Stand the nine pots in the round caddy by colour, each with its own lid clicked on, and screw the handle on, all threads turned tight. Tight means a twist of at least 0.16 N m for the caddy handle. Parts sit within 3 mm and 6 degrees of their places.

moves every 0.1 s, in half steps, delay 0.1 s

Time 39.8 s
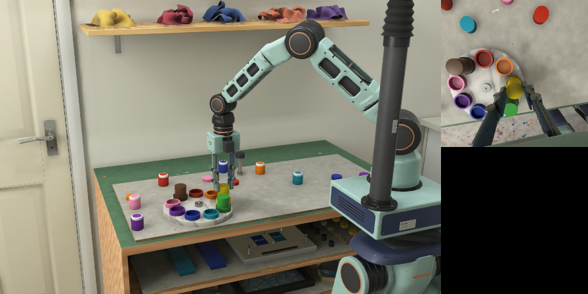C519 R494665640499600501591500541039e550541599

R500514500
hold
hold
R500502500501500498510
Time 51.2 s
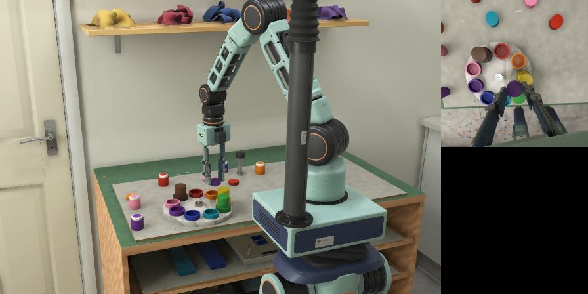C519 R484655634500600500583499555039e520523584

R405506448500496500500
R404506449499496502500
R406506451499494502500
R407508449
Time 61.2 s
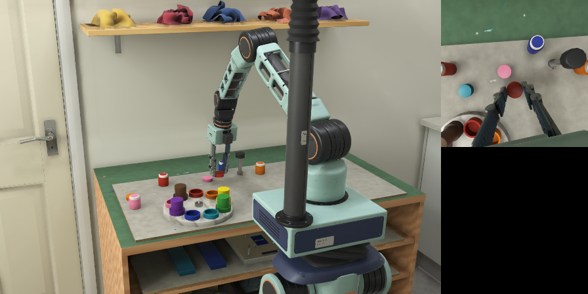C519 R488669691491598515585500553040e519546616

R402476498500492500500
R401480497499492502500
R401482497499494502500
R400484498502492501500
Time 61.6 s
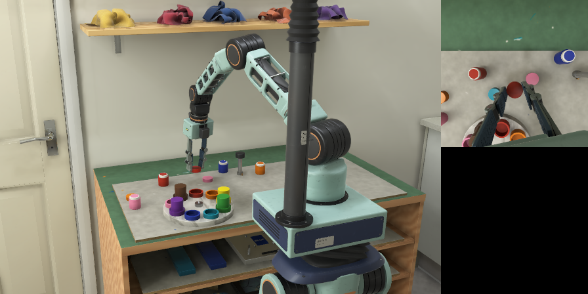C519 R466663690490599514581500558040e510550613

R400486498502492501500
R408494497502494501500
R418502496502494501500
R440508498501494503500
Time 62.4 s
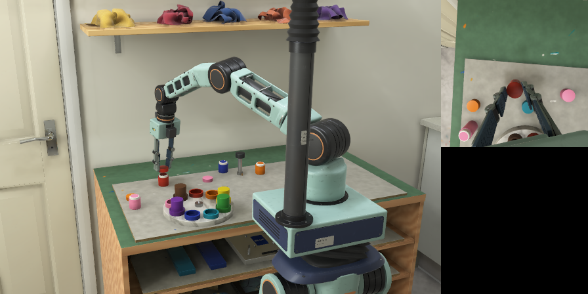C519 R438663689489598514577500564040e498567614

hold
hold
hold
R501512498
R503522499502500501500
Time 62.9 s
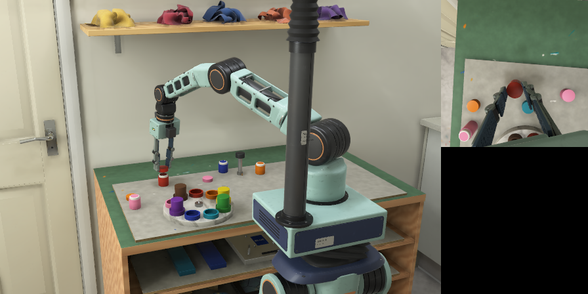C519 R438663689489598514577500564040e497568614

R502524501
R500518500
R500524500
R500530500
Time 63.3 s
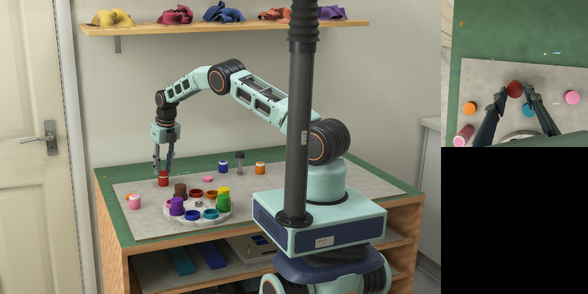C519 R438668689489598514577500564040e497569614

R500534500
R501544498e490520501
R501548498
hold
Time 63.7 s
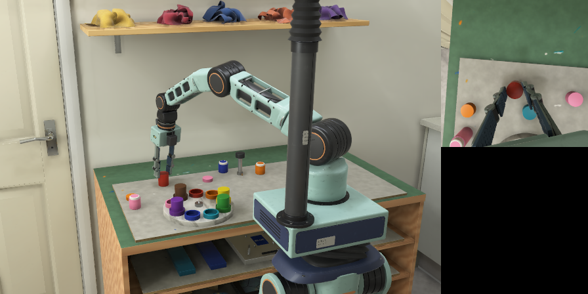C519 R438670689488598516577500564040e496570614

hold
hold
R504508498
R506490494497498498500
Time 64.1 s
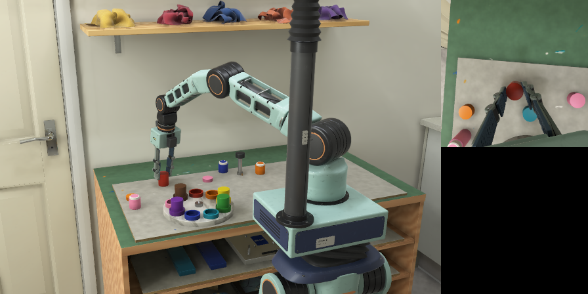C519 R438672689488598515577499564039e496571614

R516466482498492499500
R527444472500486500500
R543448454500478500500
R556466441500472500500
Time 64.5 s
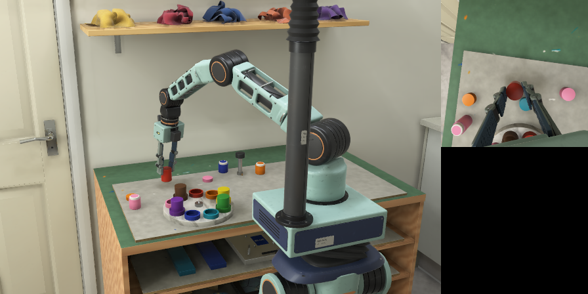C519 R442664685487598514572499569039e499562612

R563476433500468500500
R565480430498466499500
R566486428497466498500
R565492430497466501500
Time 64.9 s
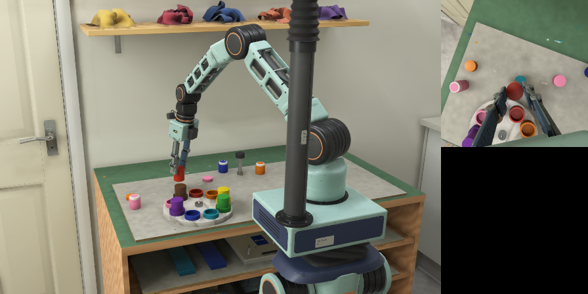C519 R456659670484598511553499585039e510542605

R558498437497468501500
R553506446498470499500
R536512461498476499500
R521514478498484499500
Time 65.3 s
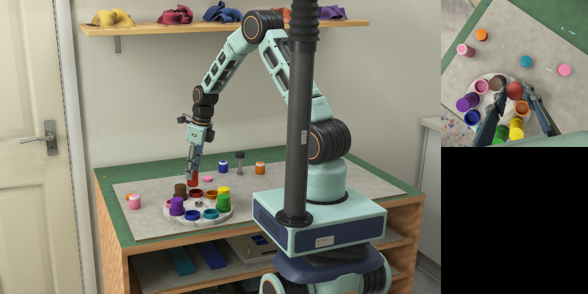C519 R468659657481598507531499595039e521532602

R508510491498492499500
hold
R500500500
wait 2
R502506501
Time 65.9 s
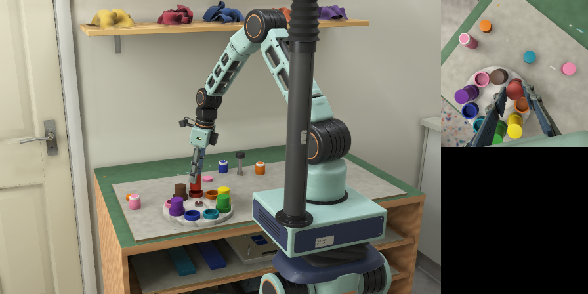C519 R470661655481598505526500596039e523531603

R502514504
R502518504
R501516503
R500520500
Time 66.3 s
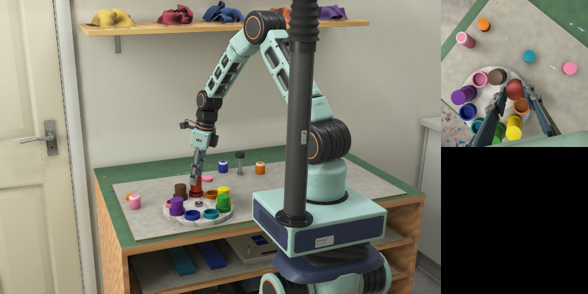C519 R470663656481598505527500596039e523533604

R501522498
R500514500
R500504500
hold
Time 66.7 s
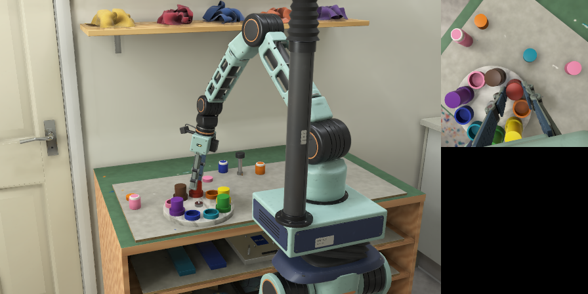C519 R470667656481598505527500596039e522534606

hold
R500502500500500500510
R500502500500500500507
hold
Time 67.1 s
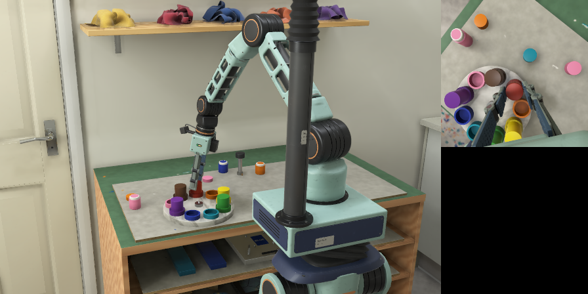C519 R470667656481598505527500596046e522534606

hold
R500490500
R500470500
R490456501500502500500
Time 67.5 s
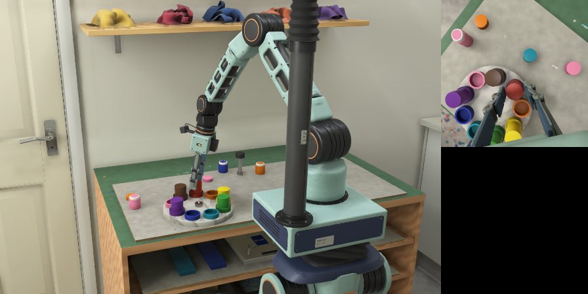C519 R470666656481598505527500596046e522534606

R474452500500504500500
R451464503500508500507
R429482505500512500500e454516483
R412504504501516498500
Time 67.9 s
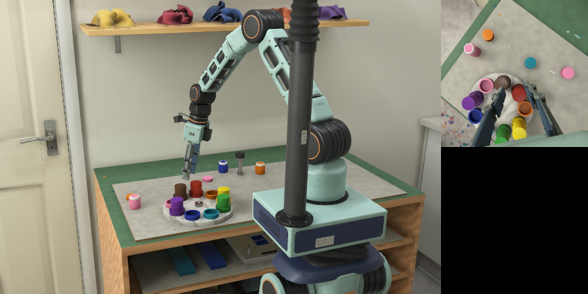C519 R463657656481598506531500595053e521531601

R404516503501516498500
R402520505500518500500
R404522506500518500500
R404526503500516500500
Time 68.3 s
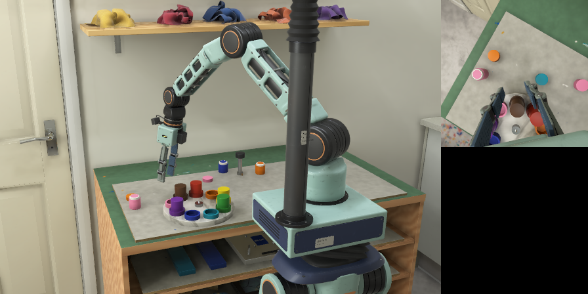C519 R442660657483598508543500590053e506541600

R404530503500516500500
R408532504500516500500
R417536505502514501500
R432536502502512501500
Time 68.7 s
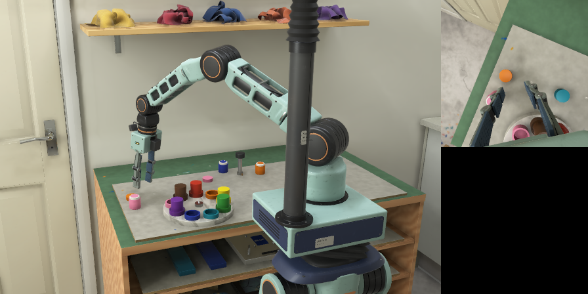C519 R421667658486599509554500584053e492556600

R454532502502508501500
R477520502502504501500
R492508502
hold
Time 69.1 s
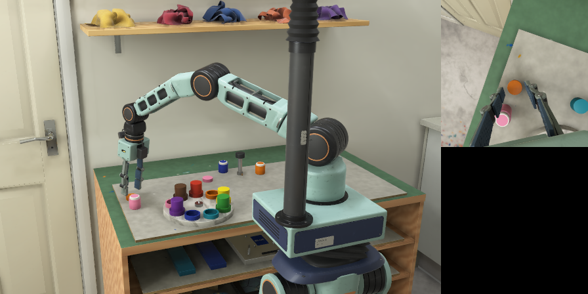C519 R413673658486599510558499581053e485569600

hold
hold
R502514501
R502528501
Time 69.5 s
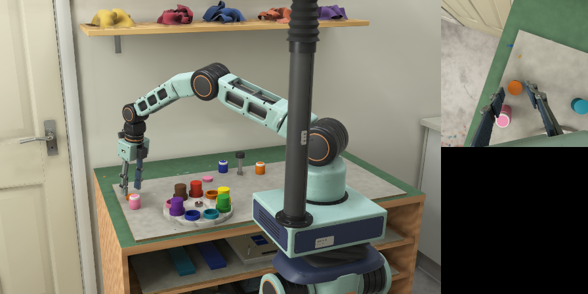C519 R413673658486598510558500581053e485569600

R500528500
R500518500500500500472
R500508500
R500504500
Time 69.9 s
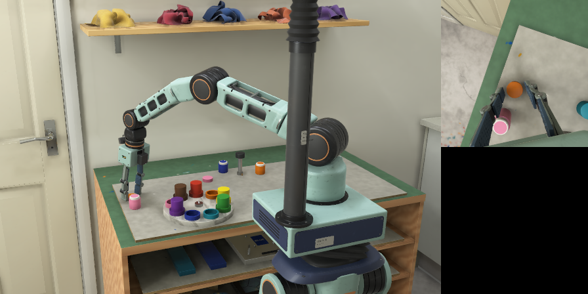C519 R413678658486598510558500581051e485572601

R500502500
hold
hold
hold
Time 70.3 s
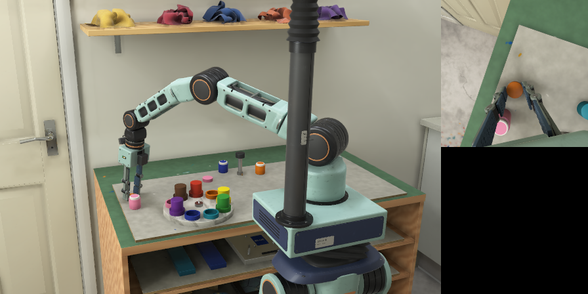C519 R413678658486598510558500581039e485572601

hold
R511486505
R525472513500504500500
R545458526500508500500
R569458534498510499500
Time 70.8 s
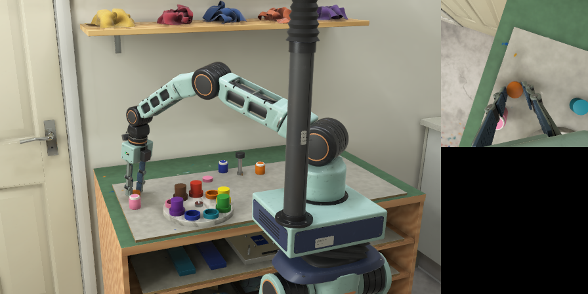C519 R417674660486598511560500580039e486569601

R583460540498512499500
R590462545500512500500
R593466547500514500500
R592470546498514499500
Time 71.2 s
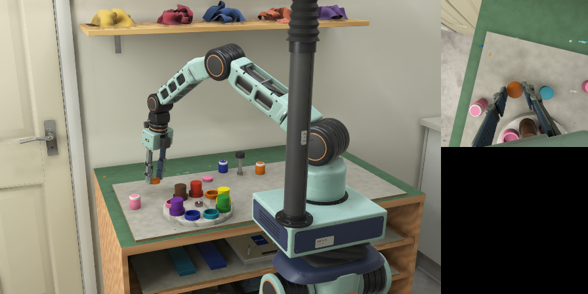C519 R435665669486598512567500575039e495556604

R592472548498514499500
R595472548501514498500
R595474548501514498500e539472510
R593476547498514499500e538478512
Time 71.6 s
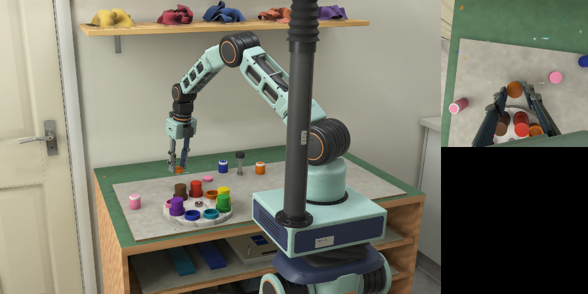C519 R458659681488598514575500566039e508546607

R592478548498514499500
R595482548500514500500
R597482549500514500500
R597484549501514498500
